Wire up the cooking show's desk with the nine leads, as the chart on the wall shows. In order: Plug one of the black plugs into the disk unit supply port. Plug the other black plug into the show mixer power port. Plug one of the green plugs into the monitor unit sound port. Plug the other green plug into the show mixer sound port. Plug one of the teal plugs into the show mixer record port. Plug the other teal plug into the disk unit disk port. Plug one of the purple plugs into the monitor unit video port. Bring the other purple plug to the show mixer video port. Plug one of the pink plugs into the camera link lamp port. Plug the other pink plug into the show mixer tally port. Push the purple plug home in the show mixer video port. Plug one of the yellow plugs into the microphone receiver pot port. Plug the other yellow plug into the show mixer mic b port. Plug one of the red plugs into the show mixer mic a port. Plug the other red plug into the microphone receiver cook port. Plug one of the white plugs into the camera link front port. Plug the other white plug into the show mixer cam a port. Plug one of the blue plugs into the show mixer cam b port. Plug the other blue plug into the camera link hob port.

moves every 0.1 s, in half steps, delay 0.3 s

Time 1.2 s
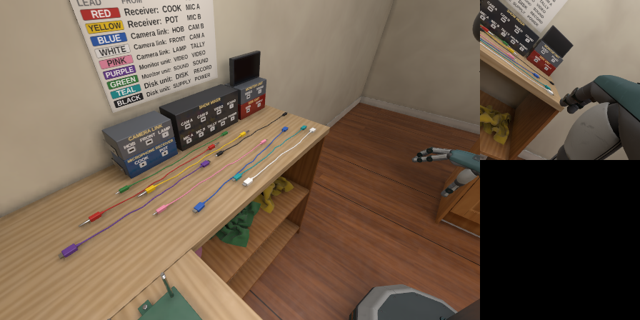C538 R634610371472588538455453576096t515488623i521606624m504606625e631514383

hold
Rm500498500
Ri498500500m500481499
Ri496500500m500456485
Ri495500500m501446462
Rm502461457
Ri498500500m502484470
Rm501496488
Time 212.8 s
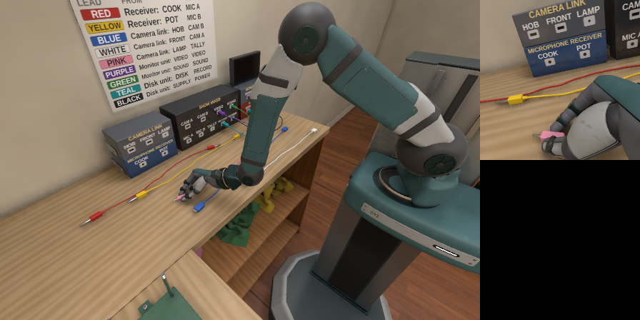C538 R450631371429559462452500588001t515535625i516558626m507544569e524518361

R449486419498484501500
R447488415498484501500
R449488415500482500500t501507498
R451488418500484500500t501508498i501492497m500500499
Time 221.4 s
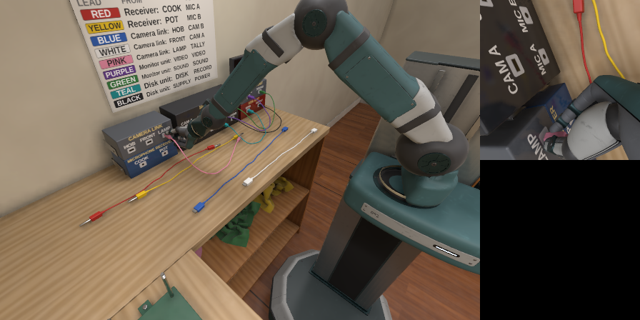C538 R431608422406506533510599511000t514536624i517556625m507545563e532514371

Rt501494500i500507500m500500503
Rm500499504
Rt501497500i500503500m499499508
R502498499t500498500i499502500
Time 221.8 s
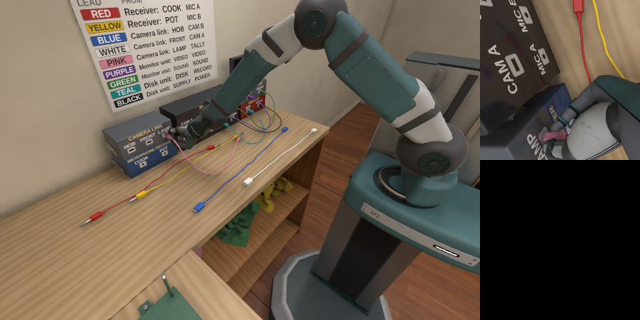C538 R431608421406506533510599511004t514533624i516560625m507545563e532514371

R523494489t500499500m500501504
R553488477m500500502
R574470480514490492500m500500502
R581450492530478484500m500500502
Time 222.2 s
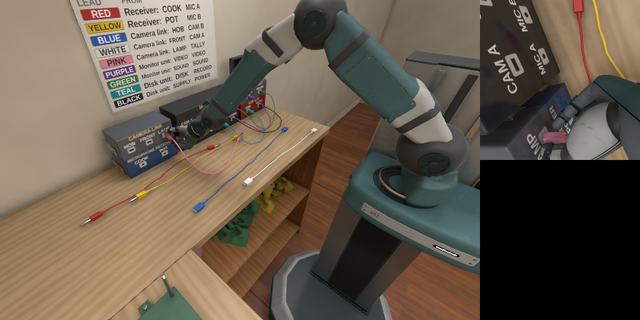C538 R431608421406506533510599511011t515528624i515565626m506543571e532514371

R570454513544468474500m500500502
R555472530554460468500
R545488538557456465500
R542492541557454465500
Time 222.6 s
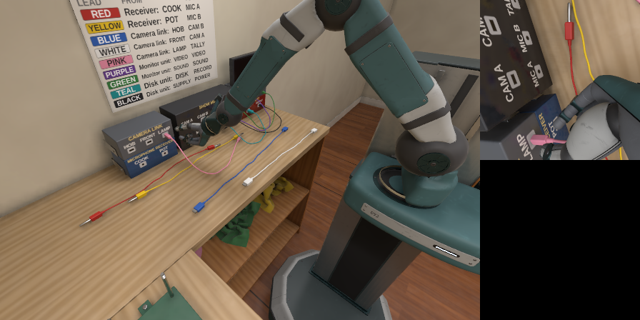C538 R444602418404508526514596522012t515527624i515566626m506543573e541503368

R543494539556454463500
R543492539556454461500
R541494538555454459500
R540494536553452460500
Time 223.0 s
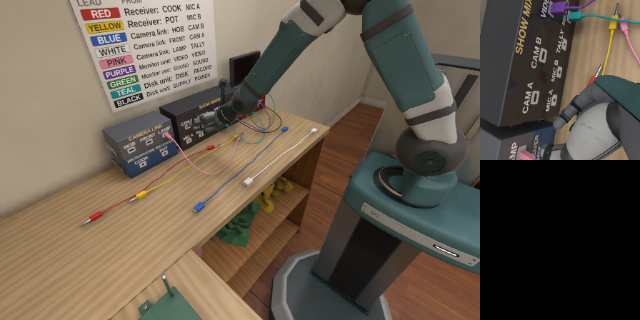C538 R455598424404527502522574564012t515527624i515566626m506543574e549499370

R540492536550452459500
R539494534550452457500
R537494533550450457500
R536494531547450456500
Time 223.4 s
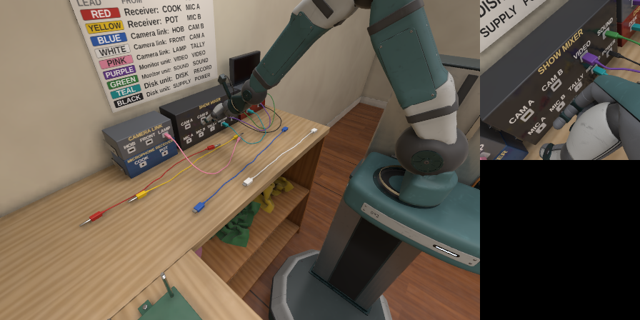C538 R464598431418556487510536593012t515527624i515566626m506543574e554496372

R536496531547450456500
R535498529545448456500
R535498529544448455500
R536498527544448455500
